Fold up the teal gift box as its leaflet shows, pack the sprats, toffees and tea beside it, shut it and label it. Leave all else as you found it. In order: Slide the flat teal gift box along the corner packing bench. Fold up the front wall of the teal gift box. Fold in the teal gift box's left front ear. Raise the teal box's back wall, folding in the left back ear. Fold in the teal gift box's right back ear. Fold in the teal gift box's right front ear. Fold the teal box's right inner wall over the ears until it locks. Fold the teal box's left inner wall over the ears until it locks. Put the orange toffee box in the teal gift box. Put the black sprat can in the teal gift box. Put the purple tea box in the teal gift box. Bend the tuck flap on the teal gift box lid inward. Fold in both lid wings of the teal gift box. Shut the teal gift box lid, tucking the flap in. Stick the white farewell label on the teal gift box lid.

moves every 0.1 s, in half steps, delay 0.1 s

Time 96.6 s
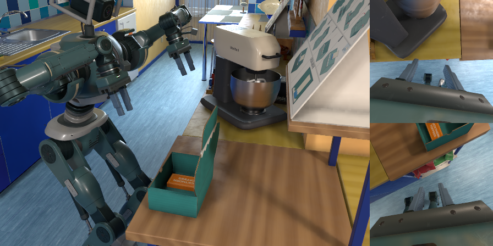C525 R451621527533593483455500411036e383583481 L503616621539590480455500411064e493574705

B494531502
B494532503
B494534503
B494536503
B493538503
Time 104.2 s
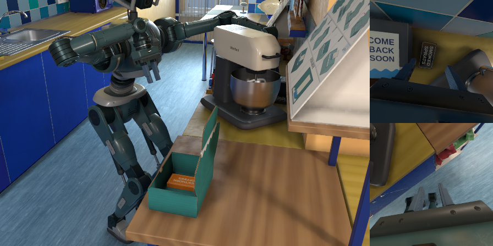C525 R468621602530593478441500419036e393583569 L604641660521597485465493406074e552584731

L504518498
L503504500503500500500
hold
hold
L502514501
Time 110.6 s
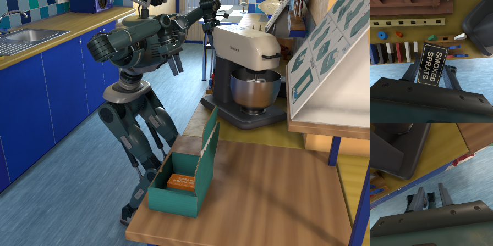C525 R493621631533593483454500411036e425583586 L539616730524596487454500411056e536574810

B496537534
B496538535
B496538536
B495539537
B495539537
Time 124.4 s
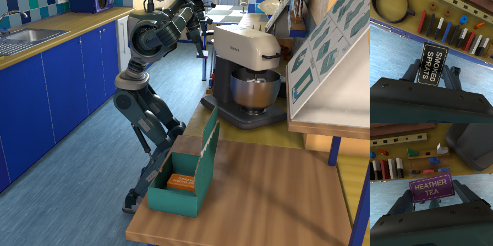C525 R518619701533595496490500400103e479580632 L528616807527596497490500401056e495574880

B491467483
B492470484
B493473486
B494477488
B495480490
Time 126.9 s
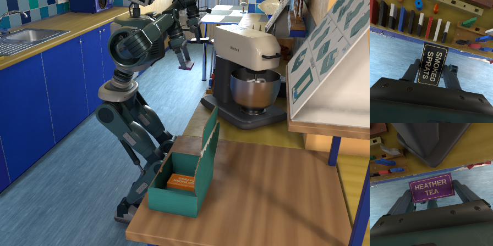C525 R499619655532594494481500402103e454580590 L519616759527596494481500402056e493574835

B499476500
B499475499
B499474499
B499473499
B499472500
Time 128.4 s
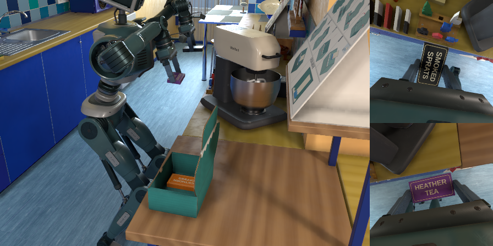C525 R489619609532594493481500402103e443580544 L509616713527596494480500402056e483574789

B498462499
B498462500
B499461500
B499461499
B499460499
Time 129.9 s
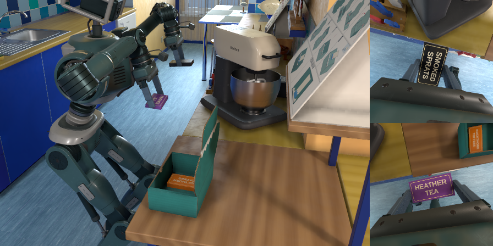C525 R473619545532594493480500402103e428580481 L494616649527596494480500402056e469574725

B499459500
B498459500
B498458499
B499458499
B499459499
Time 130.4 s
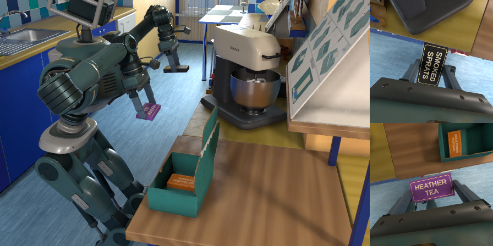C525 R468619523532594493480500402103e422580459 L489616627527596494480500402056e464574704

B499460500
B498460500
B498460499
B499461499
B499462499
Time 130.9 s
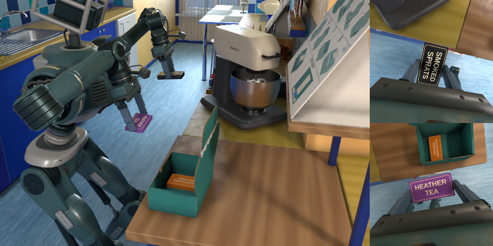C525 R463619502532594493479500402103e417580437 L484616605527596494479500402056e459574682

B499462500
B499463500
B499463499
B498464499
B498465499
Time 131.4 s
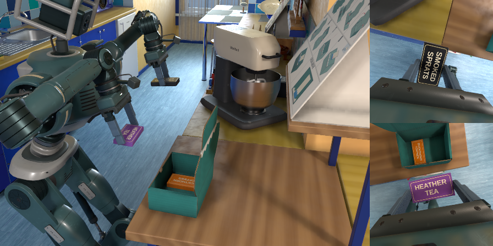C525 R458619482532594493479500402103e412580418 L480616585527596494479500402056e455574662

B499466500
B499467500
B499468500
B499469499
B499470499
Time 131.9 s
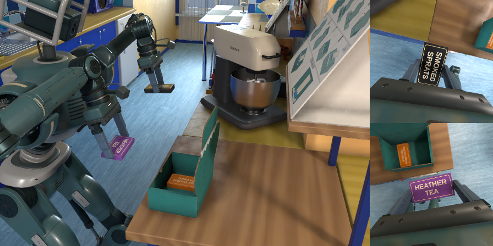C525 R454619464532595493479500402103e407580400 L475616567527596494479500402056e451574644

B499470499
B499471500
B499473500
B499474500
B499475499
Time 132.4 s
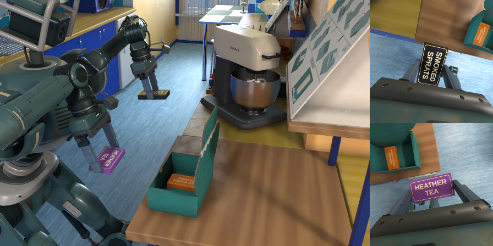C525 R450620448532594493479500402103e403580384 L472616552527596494479500402056e447574629

B499476499
B499478500
B499479500
B500480500
B500481500
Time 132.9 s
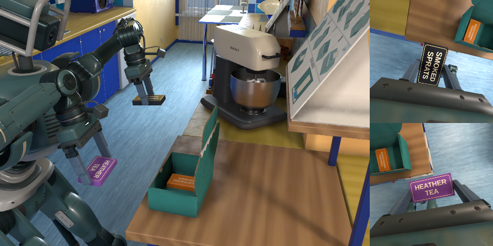C525 R446619436532594493479500402103e400580372 L468616539527596494479500402056e444574616

B499482500
B499484499
B500485499
B500487500
B499488500
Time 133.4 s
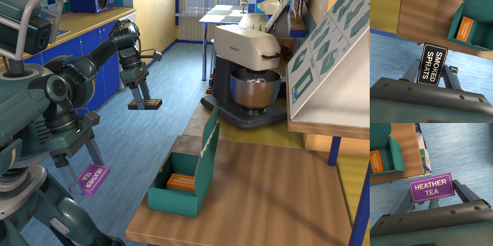C525 R444619427532594493479500402103e397580363 L466616530527596494478500402056e442574607

B499489500
B500491500
B500492500
B500494500
B500495500
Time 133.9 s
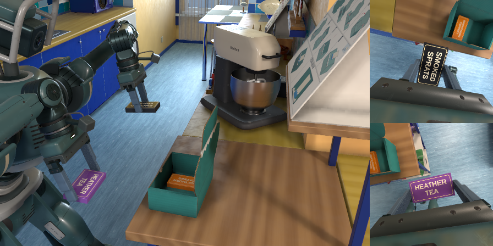C525 R443620421532595493479500402103e396580358 L465616525527596494478500402056e441574602

B500497500
hold
hold
hold
L510508482
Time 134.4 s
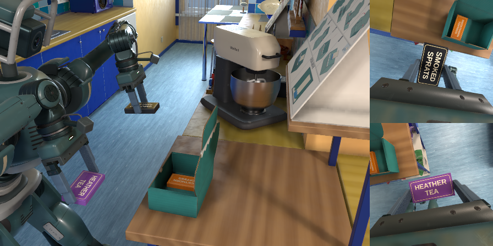C525 R442619420532594493479500402103e396580356 L465616523527596494478500402056e441574600

L522518461500502503500
L537528437502502504500
L547536422502502504500
L550540414502502504500
L550540411499502504500e560486412
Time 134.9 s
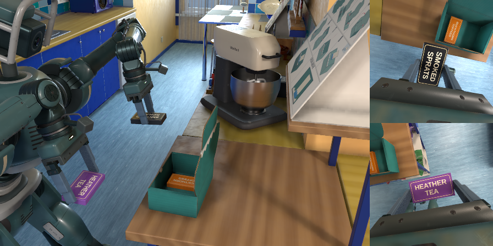C525 R442619420532594493479500402103e396580356 L472622511524597495477500403056e451569589

L550540411499502504500e554492410
L553540411499504504500e550502409
L551542413502504504500
L551540413502502504500
L546538413500502503500
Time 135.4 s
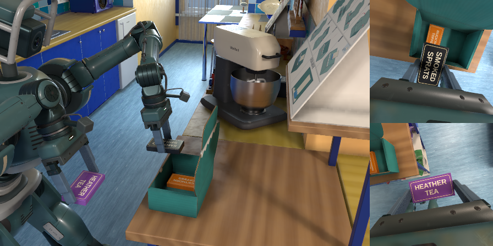C525 R442620420532594493479500402103e396580356 L486633488519598495475500403056e466568564

L539538418499502502500
L528544435499502502500
L515548453e514524449
L508556475e510522469
L502562491
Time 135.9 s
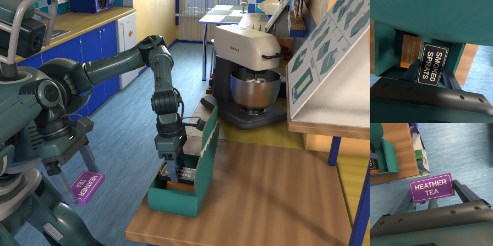C525 R443619420532594493479500402103e396580356 L495645469516599496474500404056e473576544

L500562500
L500554500500500500510
L500540500500500500508
L500526500
L500514500
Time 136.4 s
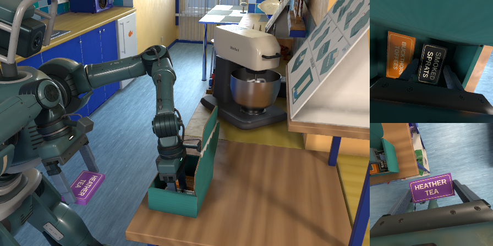C525 R442619420532594493479500402103e396580356 L495660468517599496473500404064e476583541

hold
L499492502
L499480502
L496458502e492474506
R505502504 L493436502e488462511
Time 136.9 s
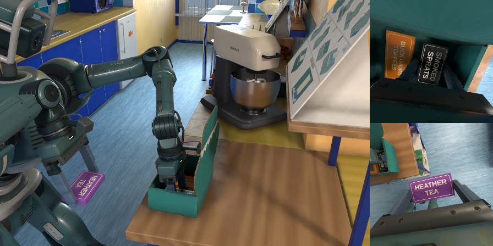C525 R442619420532594493479500402103e396580356 L495660468517598496474500404064e476583541

R517506520 L493424505e487460515
R535512539498502499500 L494426513500500500493e488466521
R555520559497502497500 L495442540e486472548
R568526572495502496500 L499458570498500499490e483480577
R573528578 L500470591496500499500e478490599
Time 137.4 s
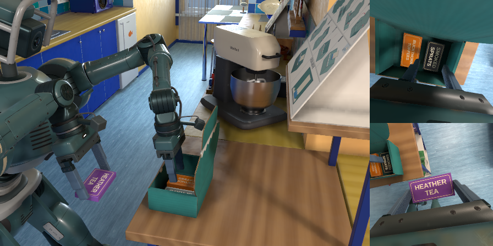C525 R450622428532594491478499403103e408576362 L494642472517598495473500404057e472574547

R573526578498502496500 L501478602496502499494e470498608
R573526578497502495500 L503482606497502497500e462504612
R574526577497502495500 L503480606497500497494e456512606
R576526578498502496500 L502480608496500499500e449518603
R574526577498502496500 L501482605496500499495e442522598
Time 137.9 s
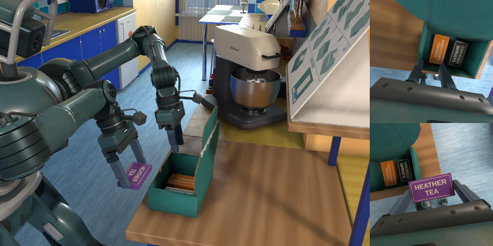C525 R469629449535593487476496403103e432573383 L494635499520598491473497404038e463574576

R572526576497502495500 L501480605497500497500
R566524570 L503480603497500497500
R549518554500502497500 L504484583
R531510531500502497500 L501488558498500499500
R515504513 L500494528
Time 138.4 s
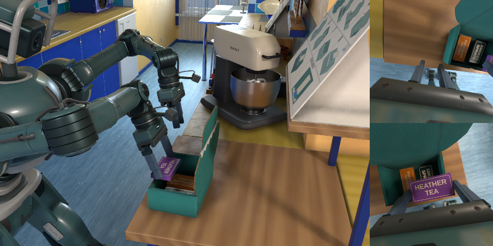C525 R486636467537592484474494404103e446576404 L494630526521597487472493404033e447582599

L501498508
L502500501
hold
R502500501
R512504517
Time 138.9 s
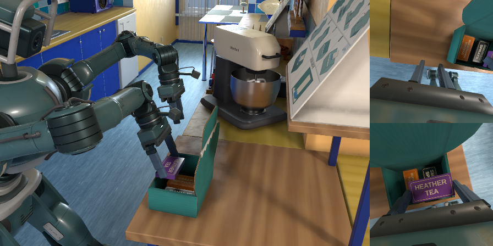C525 R488637469538591484473494404103e447577406 L494630530522597487472493404033e444583601

R523512532500498500500
R533528538
R537542533
R527556520
R512560507
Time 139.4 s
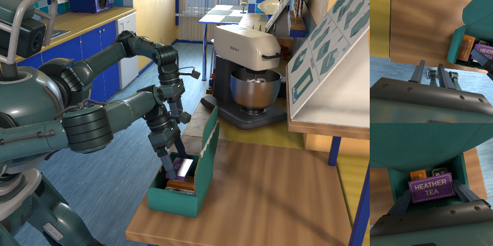C525 R495644477538591484474494404103e450581415 L494630530521597487472493404033e444583601

R503556503
R500546500500500500510
R500530500
R500516500 L501500498500500500481
R500506500 L509500492499502502500
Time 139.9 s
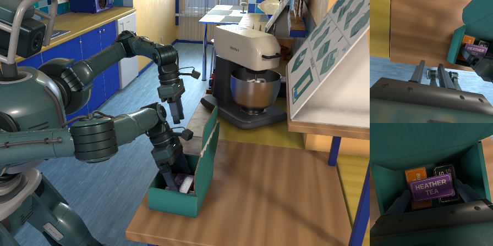C525 R496656477538591484474494404110e452588417 L494630530521597487472493404033e444583601

R498500499 L520500483499502504471
R497484500 L542498468498500512500
R496466502500500500496 L564492454497500516500e557472438
R493444502 L577480463498502522500e560470425
R490426500502500501460 L583470478501502524500
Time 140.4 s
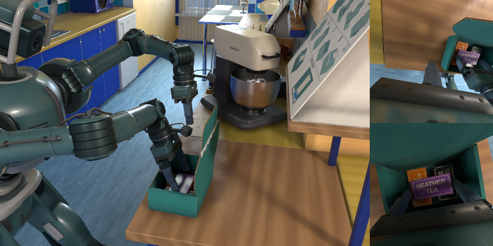C525 R496651478538591484474494404106e452586417 L505628522512598485472489405000e453580593

R487416494509498505460 L580474485503500521500
R483414486517498511460 L572484482504500517500
R478412479524496515460 L559498479502500510500
R476410475529496519460 L546512476
R478410474530496520460 L527512483
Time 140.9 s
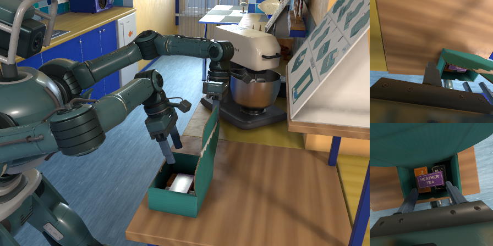C525 R491628474530595498476506403066e447578408 L523625517495599487473486405000e467577572

R485410472529496519460 L514506493
R503412468526496516460
R522416464523498513460
R537420461521498512466
R543422460520500511500
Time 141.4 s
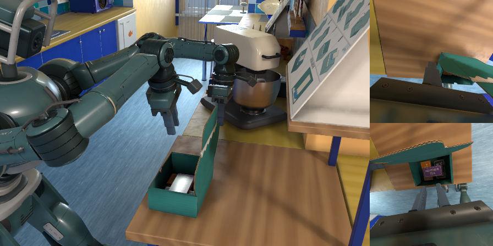C525 R491605466515596523477526406021e442576396 L526626516496599487474486405000e469578568

R549438473514500509500
R553456486511500506500
R557482506 L500500500
R558500517
R550510521
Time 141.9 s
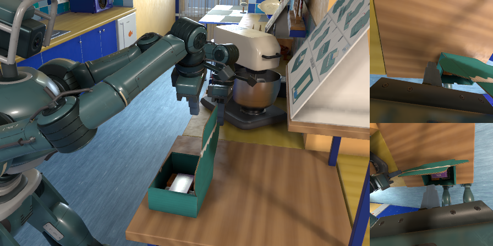C525 R505592462508594533475534409000e444573404 L526626516496599487474486404000e469578568

R537508515
R521504507
hold
hold
hold
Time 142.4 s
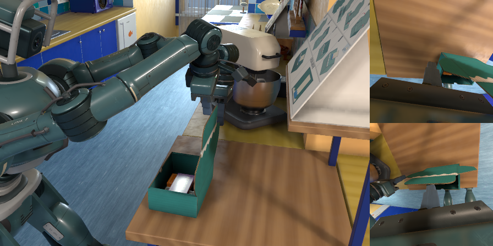C525 R512594465509594533475534409000e447573414 L526626516496599487474486404000e469578568

R501506498
R501512496
R501518496
R497520497
R490516500
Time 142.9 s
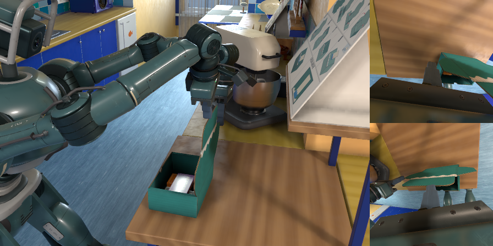C525 R512596464509594533475534409000e447574412 L526626516496599487474486404000e469578568

R482512503
R476508506
R475510505e492500472
R476516506
R478522505
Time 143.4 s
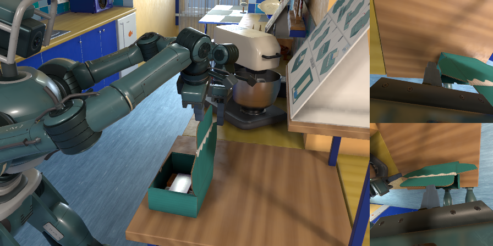C525 R506598465510594533475535409000e446576406 L526626516496599487474486405000e469578568

R481528505
R481532505
R474536507
R468542507
R471552507
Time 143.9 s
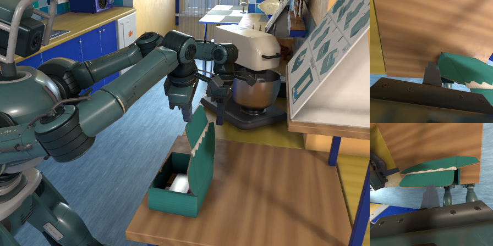C525 R499600467511594534476535410000e444576400 L526626516496599487474486405000e469578568

R478556505
R485554503
R489554501
R501554498
R509550495500500500500
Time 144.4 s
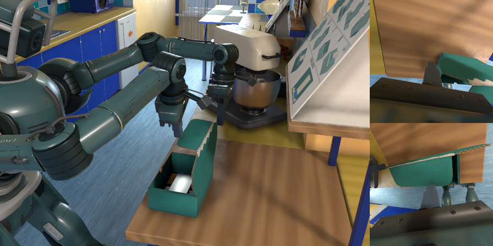C525 R494613469509594533475534409000e444582395 L526626516496599487474486404000e469578568

R505536497
R492516501
R469488506
R452468505499500502500
R453468482496500502500e479474478
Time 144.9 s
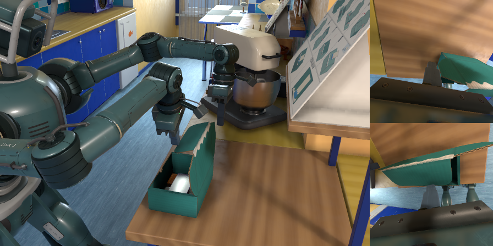C525 R490617469509594533475535409000e443585392 L526626516496599487474486405000e469578568

R463480454492500504500
R478492422487500503500
R492504403486500504500
R510518397485500506500 L501500498
R528530401485500506500 L500500497
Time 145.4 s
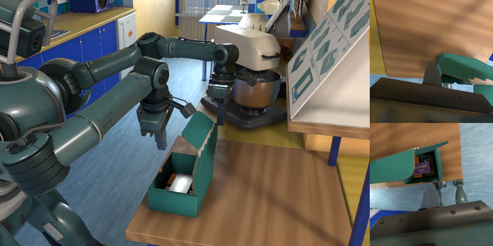C525 R484614451507597524474525407000e436582383 L526626516496599487474486405000e469578568

R541536409486500504500
R548538417487500503500 L501500498
R553534440492500501500 L501500498498498499500
R556530466494500501500
R550522490 L500500500
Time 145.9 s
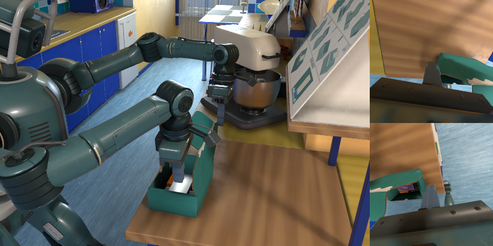C525 R496623431504599514474515405000e435586379 L526626515497599487474486404000e469578568

R536516501
R519508502
hold
hold
hold
hold
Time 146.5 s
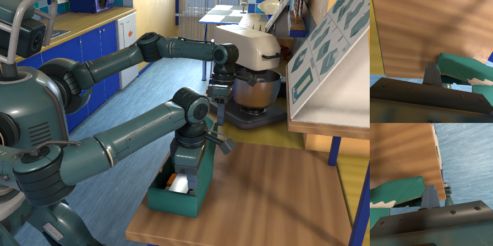C525 R502626430504599514474514404000e439588384 L526626515497599486474486404000e469578568

R497500503
R496500505e500494500
R495498506500502500500e500494500
R495498506e500496500
Re497494500
hold
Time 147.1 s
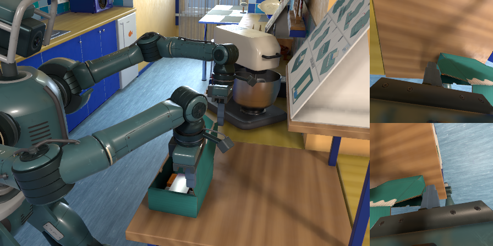C525 R501626432504599513473514405000e438587383 L526626515497599486474486404000e469578568

hold
hold
hold
R501500506 L498500496e500492497
R502500510 L496500492
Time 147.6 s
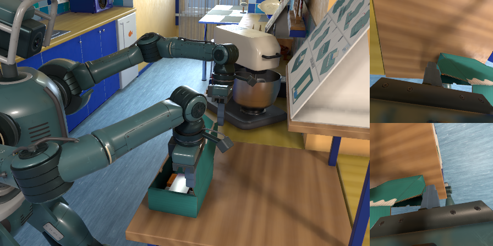C525 R501626432504599513473514405000e438586383 L526626515497599486474486404000e469578568

R502502510 L496500489500502500500
R502502510 L496502489
R502500510 L496502489
R502500510 L495500491
R502500510499500502500 L495500491
